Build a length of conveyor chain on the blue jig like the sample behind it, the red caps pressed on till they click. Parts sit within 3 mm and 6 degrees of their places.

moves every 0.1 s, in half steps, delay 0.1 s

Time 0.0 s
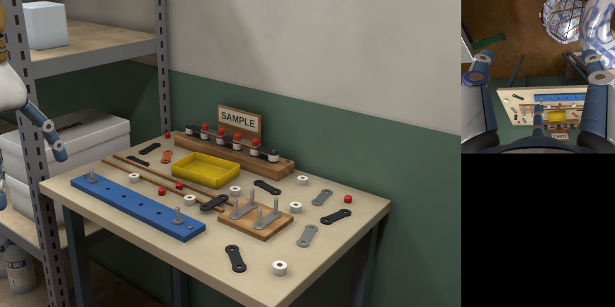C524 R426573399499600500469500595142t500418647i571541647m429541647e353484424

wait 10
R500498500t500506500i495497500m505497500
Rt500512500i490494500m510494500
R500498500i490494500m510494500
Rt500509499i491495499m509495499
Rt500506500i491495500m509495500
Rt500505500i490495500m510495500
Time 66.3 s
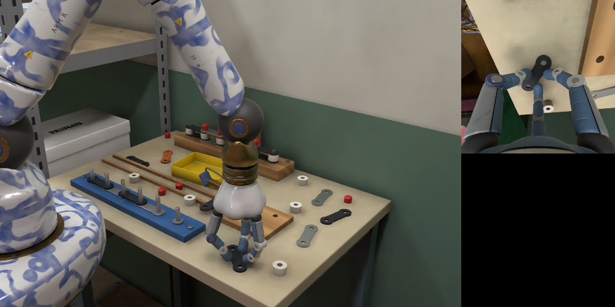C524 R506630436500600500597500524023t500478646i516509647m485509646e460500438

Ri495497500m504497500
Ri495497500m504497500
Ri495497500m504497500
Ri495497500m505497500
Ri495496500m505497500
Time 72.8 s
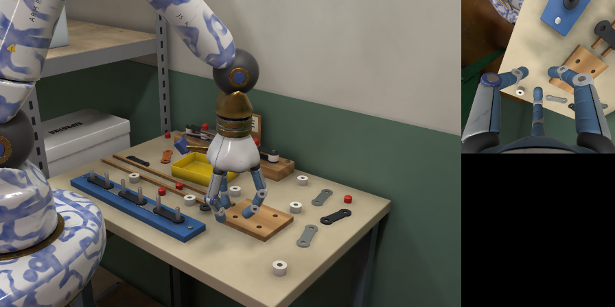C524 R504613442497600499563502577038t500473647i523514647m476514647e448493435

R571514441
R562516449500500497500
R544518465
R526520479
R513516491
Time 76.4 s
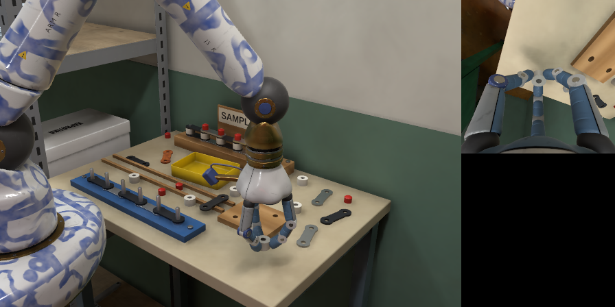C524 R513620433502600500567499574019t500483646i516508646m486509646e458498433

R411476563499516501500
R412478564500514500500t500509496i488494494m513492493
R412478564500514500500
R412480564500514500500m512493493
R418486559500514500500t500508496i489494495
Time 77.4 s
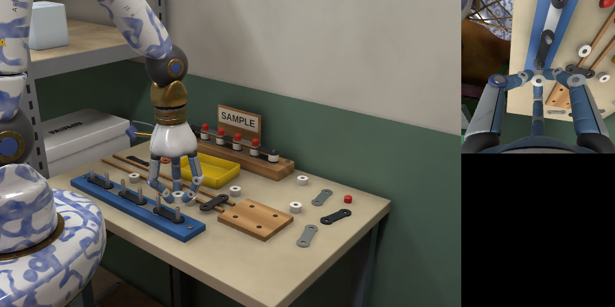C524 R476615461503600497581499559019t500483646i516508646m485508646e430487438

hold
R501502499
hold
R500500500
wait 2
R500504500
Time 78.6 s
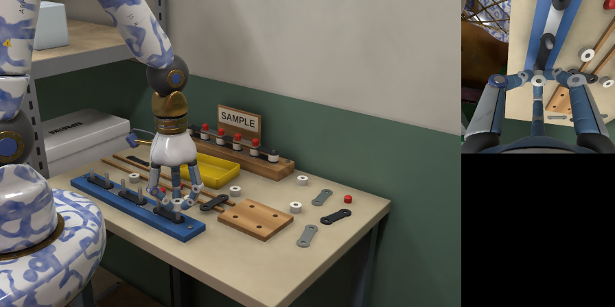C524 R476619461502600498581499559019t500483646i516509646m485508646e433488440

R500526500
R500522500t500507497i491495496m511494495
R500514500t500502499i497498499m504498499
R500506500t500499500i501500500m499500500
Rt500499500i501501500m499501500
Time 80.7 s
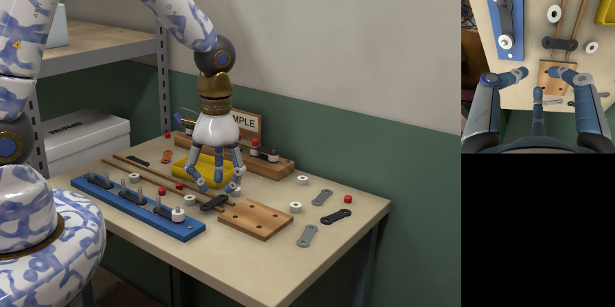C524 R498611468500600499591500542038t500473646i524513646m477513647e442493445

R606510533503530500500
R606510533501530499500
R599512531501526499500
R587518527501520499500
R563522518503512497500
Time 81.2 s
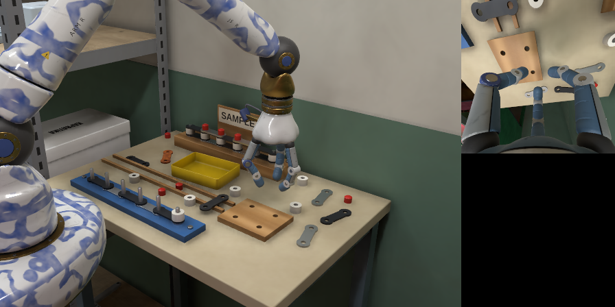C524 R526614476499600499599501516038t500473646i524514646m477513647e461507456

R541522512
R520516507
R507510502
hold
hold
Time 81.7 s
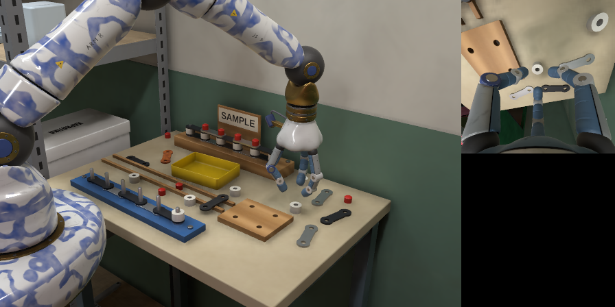C524 R536619479500600500599500511038t500473646i524514646m477513647e468515458

hold
hold
R500500500
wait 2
R500516497
R500534497499502501500
R501542499
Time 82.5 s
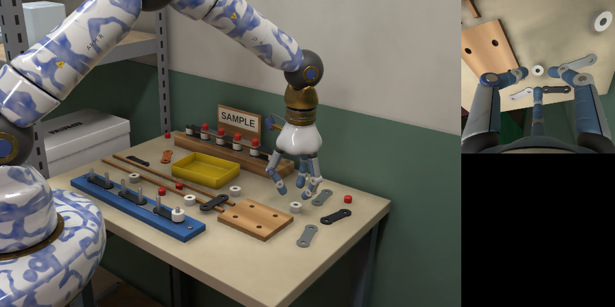C524 R536622479500600500599500511038t500473646i524514646m477513647e469515458

R501542499t500502500i498499500m503499500
R500532500t500508500i493496500m505498500
R500518500t500510500i491495500
R500506500t500504500i496498500m504497500
R500502500t500504500i496498500m504497500
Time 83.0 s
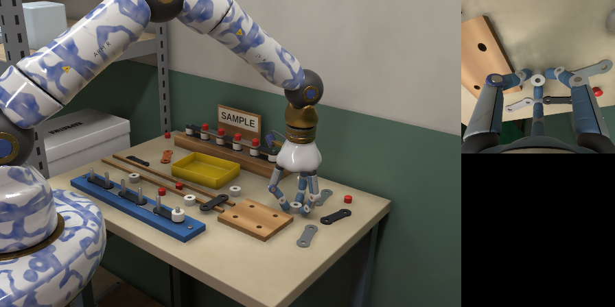C524 R536630479500600499599500510025t500481646i518510647m481512647e472520460

Rt500501500i499499500m501499500
Rt500506498i492495497m507496497
Rt500511495i486492492m513492492
Rt500513494i484491491m516491491
Rt500512494i486492492m514492492
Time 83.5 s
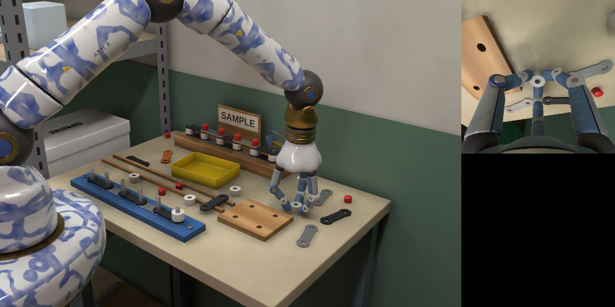C524 R536630479500600500599500510019t500483646i514509646m484509646e472520460

hold
Ri486491492
Rm514491492
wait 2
R496480498
R487462498500502500500
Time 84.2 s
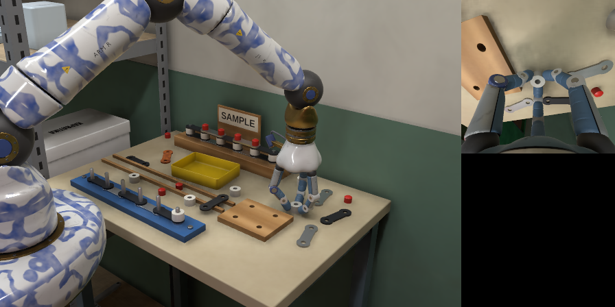C524 R536630479500600500599500510018t500483646i514509646m484509645e472520460

R455454495500508500500
R424454491501514501500
R401460487501518501500
R393472484500520503500t500512494i485490491
R390478487500522503500
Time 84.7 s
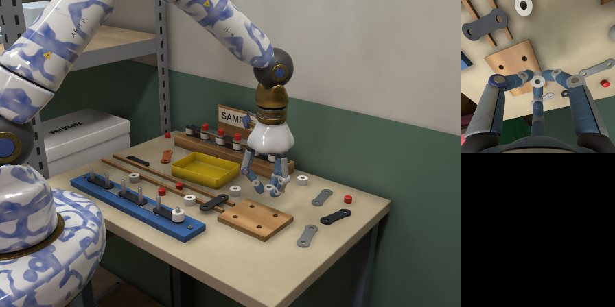C524 R519618477500600501600500499018t500483646i514509646m484509645e460506457

R389478485500522503500
R389478485501522504500
R389480485501522504500
R390480484498522504500
R390480484498520504500
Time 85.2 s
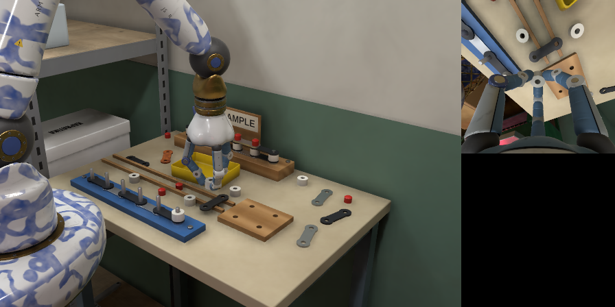C524 R489613473499600502598501479018t500483646i514509646m484509645e439493449

R397488485501518504500
R407496487501514504500
R435510491
R463522496499502501500
R485520498
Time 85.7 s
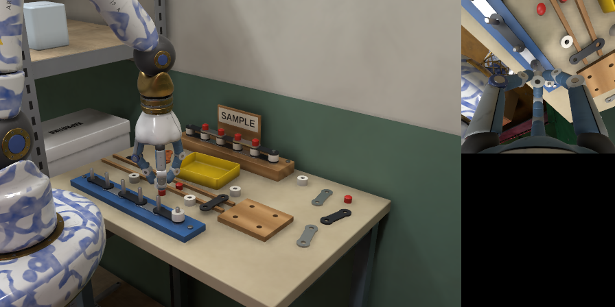C524 R466612471498600503594503467018t500483646i514509646m484509645e425486438

R494510500
R500504500
hold
hold
hold
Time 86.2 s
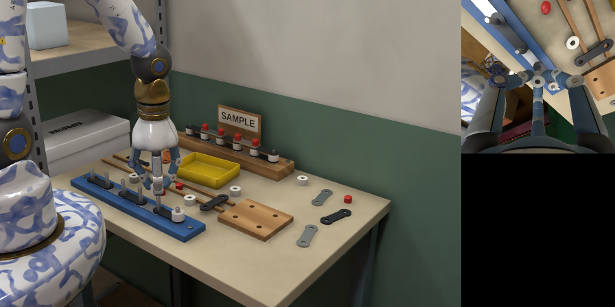C524 R465614471498600503594503467018t500483646i514509646m484509645e426487439

hold
R503504500
R504508499
R504510499499500501500
R501512499
R500514500
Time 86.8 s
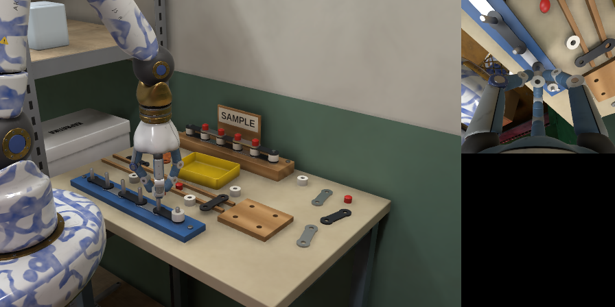C524 R466616470497600502594503467018t500483646i514509646m484509645e427487441

R499516501
R500524500
R500530500
R500528500
R500520500t500510495i489492494m510493495
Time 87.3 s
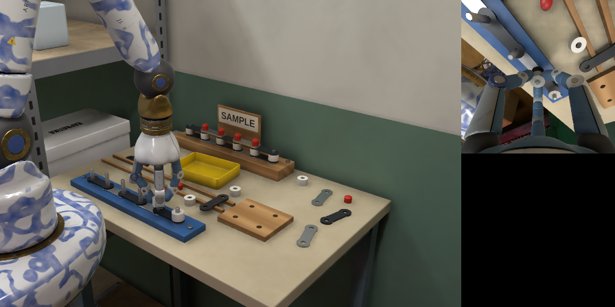C524 R466622470497600502594503467018t500483646i514508646m484509645e431489446

R500510500t500503498i496497498m504498498
R500504500t500499500i501500500m499500500
Rt500499500i501501500m499501500
Rt500499500i501501500m499501500
Rt500498500i502501500m498501500
Rt500496500i503502500m497502500
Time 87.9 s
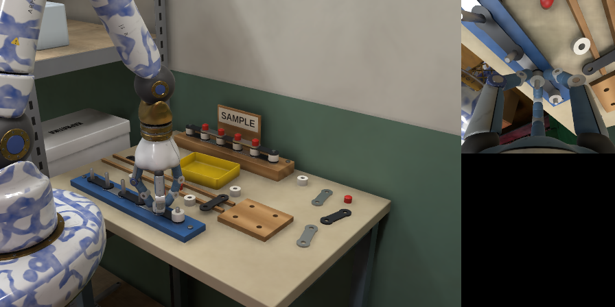C524 R466624470497600502594503467023t500481646i516509646m482510646e433490448

hold
Rt500497500i504502500
R500498500t500498500
R500486500m499501501
R500470500i502501501
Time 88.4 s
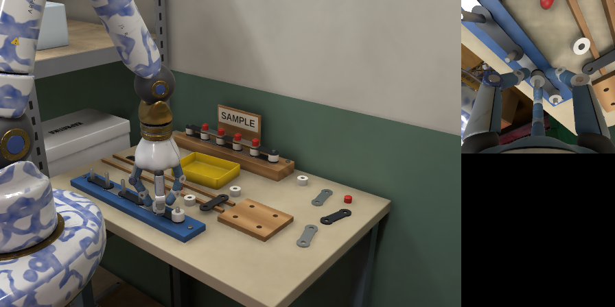C524 R466624470497600502594503467031t500476646i520512646m480512646e433490448

R500454500
R501448499
R499456499
R499470499t500499501
R500486500
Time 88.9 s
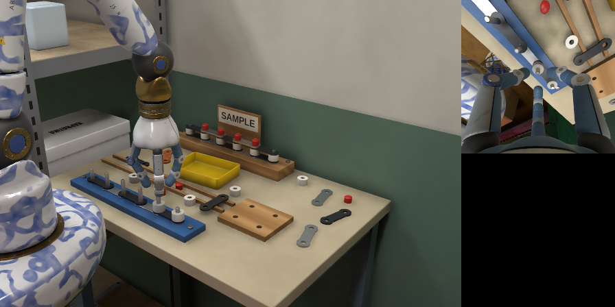C524 R466613470497600502594503467034t500476646i522513647m479513647e426487439

hold
hold
Rm499500500
R500498500t500492502i507504502m493504502
Rt500474505i523513505m477513505
Rt500456503i539522503m461523503
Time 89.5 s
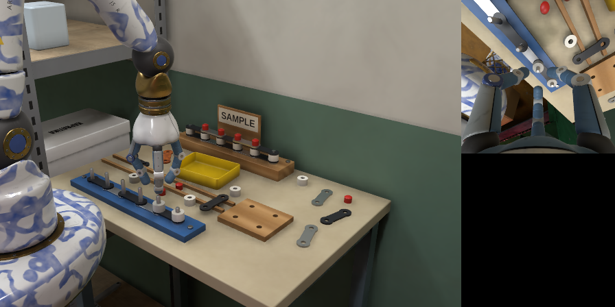C524 R466611470497600502594503467037t500473647i523513647m477513647e425486438

Rt500453498i542524498m458524498
Rt500468495i530517495m470517495
Rt500483495
hold
hold
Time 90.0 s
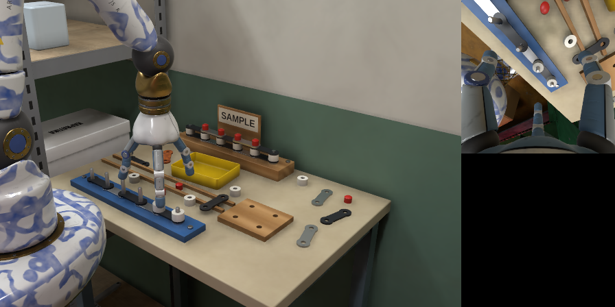C524 R466611470497600502594503467142t500420648i569540648m431540648e425486438

Rt500500499i501501499
Rt500506500i498499499m502499499
R500498500t500513500i493496499m507496499
R501496501t500513501i490494500m510495500
R501494501t500510500i490494500m510494500
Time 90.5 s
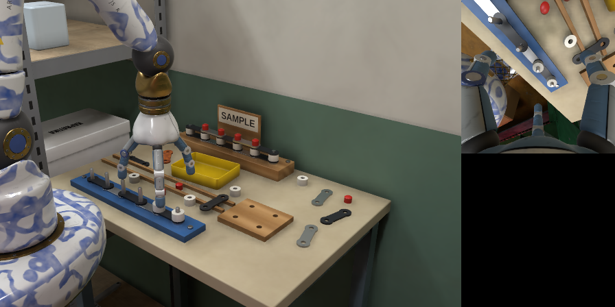C524 R466611470497600502594503467139t500424647i568539647m433539647e424486438

R501490501t500506500i490494500m510494500
R503488503t500505500i490494500m510494500
R504490504t500504500i490494500m510494500
R505492506t500505500i490494500m510494500
R508494509t500506500i490494500m510494500
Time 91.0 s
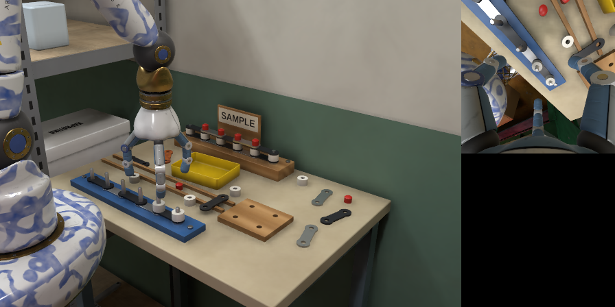C524 R466609471497600502594503467107t500436647i552530647m448530647e424486436

R511496512499500499500t500508500i490494500m510494500
R512498513t500509500i489494497m510494497
R512502513t500509500i489494493m510494493
R515506516t500508499i490494489m510494489
R515508519t500508500i489494489m511494489
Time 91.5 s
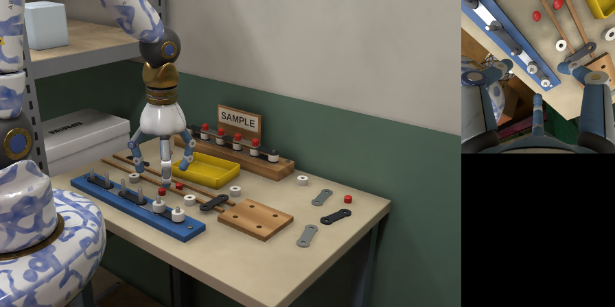C524 R469608474498600501594503467075t500448647i536521644m463521644e425487439

R516508521499500499500t500511494i491495492m510495492
R518510519t500512491i497498496m504498496
R518512519t500511488i498499498m502499498
R516512518t500512491i498499500m502499500
R515512516t500507497i498499499m502499499
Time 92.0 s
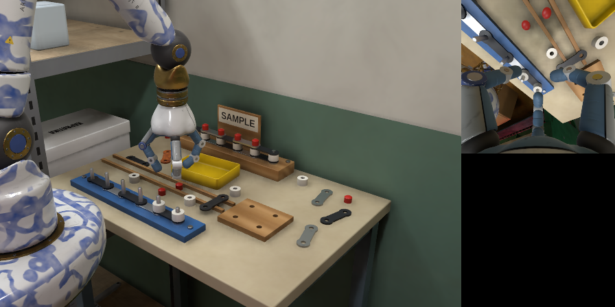C524 R474611479498600500594502467047t500464638i526515633m475515633e429489446

R513512515500500497500t500500503i494496497m507496497
R513512515t500496502i499500500m501499500
R509512513t500501497
R511512512t500504496
R509510510
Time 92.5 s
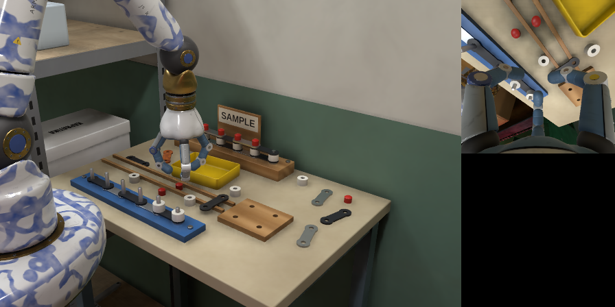C524 R477615483499600500594501467039t500468636i522513632m478513632e432491451

R508510509t500503499i500499500
R505510506i501500500
R505510506
R504508504
R503508503
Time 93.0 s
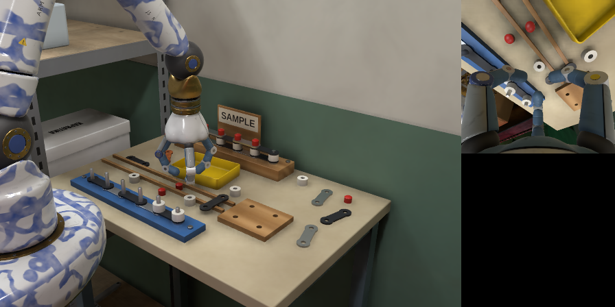C524 R480617486500600500594501467038t500473633i523513632m477513632e435493455

R501506501
R501506501
R501506501
R501506501
hold
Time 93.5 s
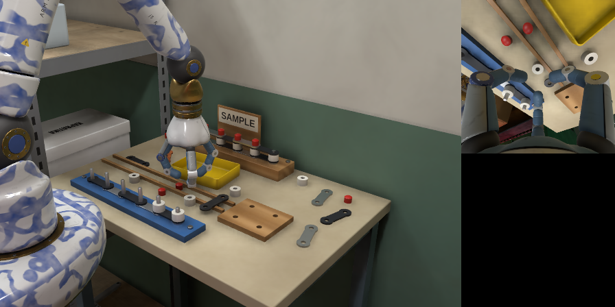C524 R480619486500600500594500467038t500473633i524514632m477513632e436494456

hold
hold
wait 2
R499518499
R499536499
R500546500499500499500
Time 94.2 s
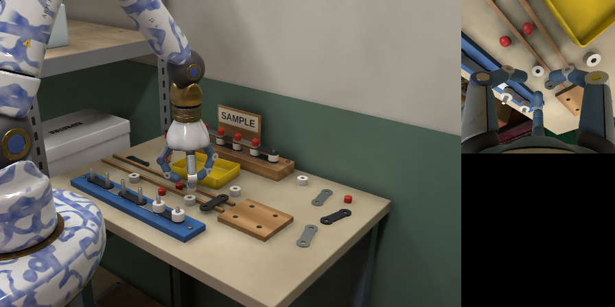C524 R480623486500600500594500467038t500473633i524514632m477513632e437495457

R500548500
R499536499500500500500
R500522500
hold
R500502500
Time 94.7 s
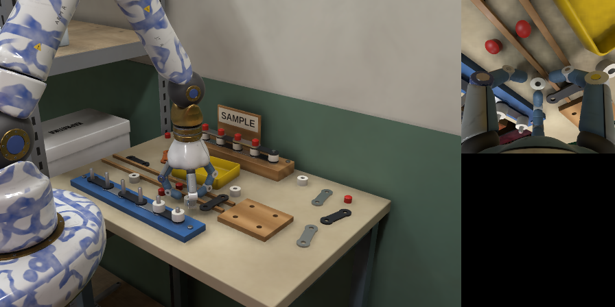C524 R480632486500600500594500467038t500473633i524514632m477513632e442500463

hold
Rt500506500i495498500m504498500
Rt500510500i491495500
Rt500504500m504498500
Rt500503500i501500500m504498500
Rt500502500m504498500
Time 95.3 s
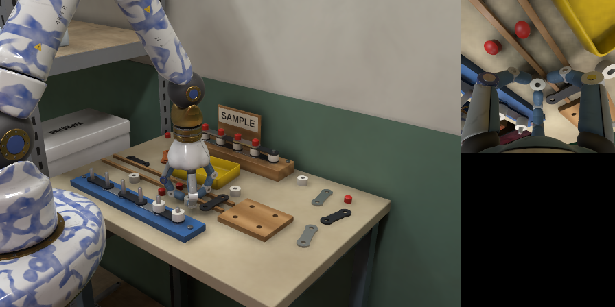C524 R480632486500600500594500467028t500480633i521512634m481511632e443500463

Rm504498500
Rt500499500i498499499m500499500
Rt500501498i493496497m504497497
Rt500503497i491495496m506496496
Rt500502498i492496496m505498497
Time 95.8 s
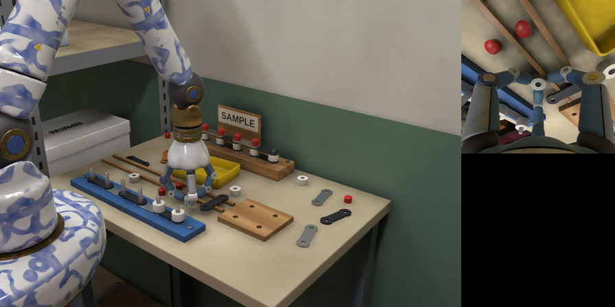C524 R480632486500600500594500467027t500480633i522512633m483509632e443500463

Rt500502498i491496495m504498497
Rt500503499i490495495m505497497
Rt500504498i489494493m506496496
Rt500505498i488494493m507495496
Ri486493492m508494495
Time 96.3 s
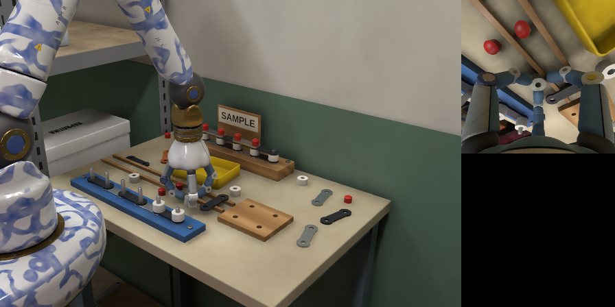C524 R480632486500600500594500467024t500482631i521512633m485509631e443500463

R496490498500498500500t500506497i486493491m509494494
R496474498500494500500
R490462495501480501500t500506497i486493491m510493494
R483462494503460503500t500505498i492496497m508496496
R476466492504448502500i494496497m507496497
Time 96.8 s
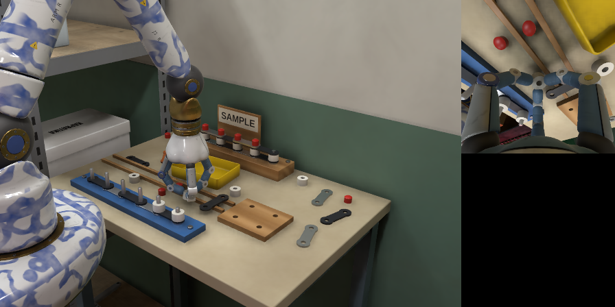C524 R479627486500600500597500474020t500482631i516509631m485508631e440497460

R473468492504442502500t500506497i493496496m508496495
R469472490504442502500i492495495m509496495
R469476490504444502500
R466478490506444500500t500505497i493496496m507496495
R466480490506444500500i494496496m507497496
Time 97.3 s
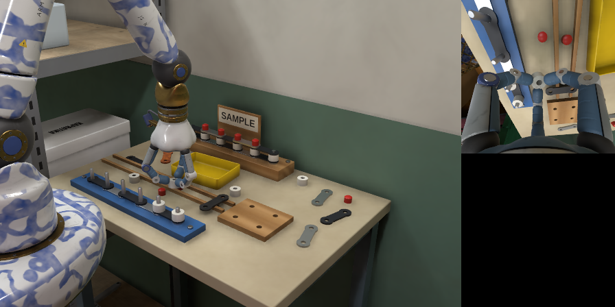C524 R471619484497600504597502526019t500482632i516509632m486508632e436491449

R465480489506444500500t500504497m506497496
R465482489506444500500t500504498i495496497
R462484488506444500500i495497497m505497497
R459486488506446500500
R462496488506460500500
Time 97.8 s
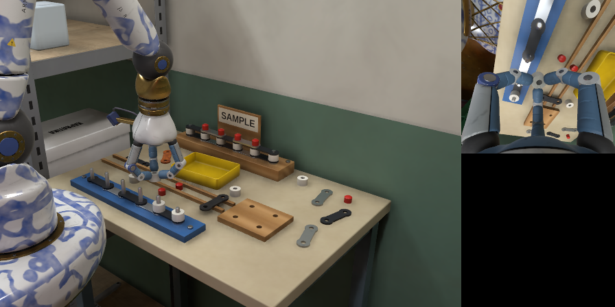C524 R462614481494600507570499571019t500482632i517509632m486508632e429488440

R469510490t500503498m504497497
R482516495501496501500t500502498i497497498m503498498
R493512498t500502499i498498499m502499499
R500508500
Ri497498498
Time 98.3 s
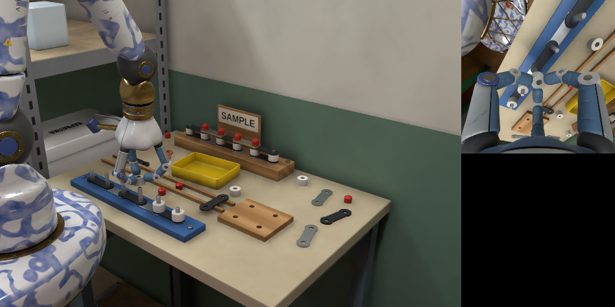C524 R455616479492599509556497583019t500482632i517509632m486507632e427487438

R500500500
hold
Rm502498499
Ri498498498
hold
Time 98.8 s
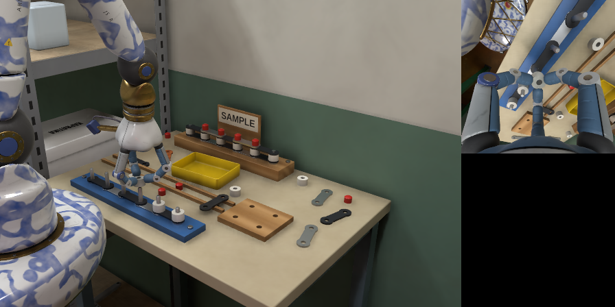C524 R455616479492599509556497583019t500482632i517509632m486507632e428487439

hold
R500506500504500502500
R501512499510500505500
R501514499514500506500
R501514499514500506500
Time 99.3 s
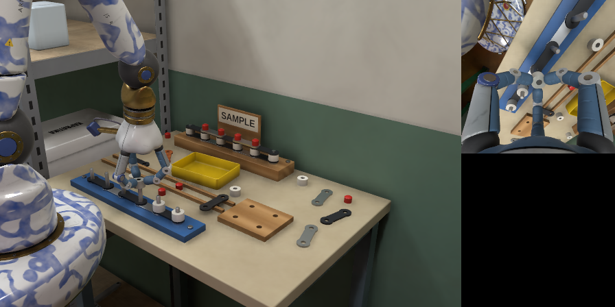C524 R455618479491599512556495583019t500482632i517509632m486507632e429487439

R501522499511500503500
R501528499507500502500
R501528499
R500524500t500502499m502499499
R500514500t500501500i499499500m501500500
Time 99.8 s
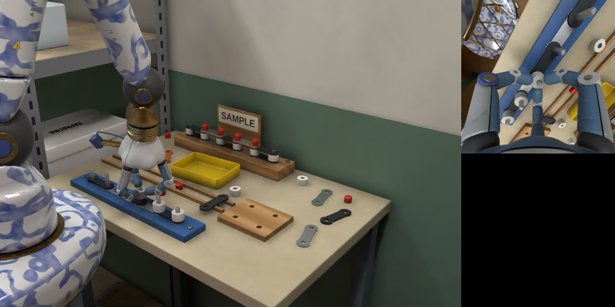C524 R455624479488597521556490582019t500482632i517509632m486507632e437490441

R500506500t500499500i501500500m499500500
Rt500498500i501501500m499501500
Rt500497500i502501500m498501500
Rt500497500i503502500m497502500
Rt500495500i505503500m494504500
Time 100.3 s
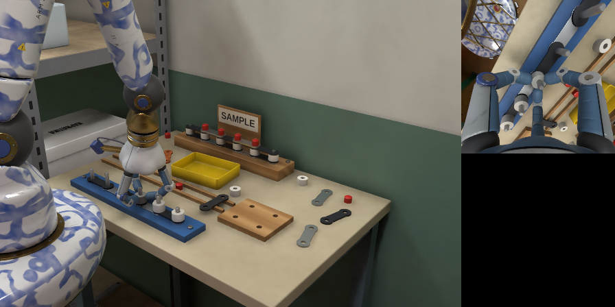C524 R455626479488597521556490582022t500480632i518509632m485508632e439490442

Ri503502500
Rt500497500m496503500
R500498500i500501500
R500484500i500501500
R500466500
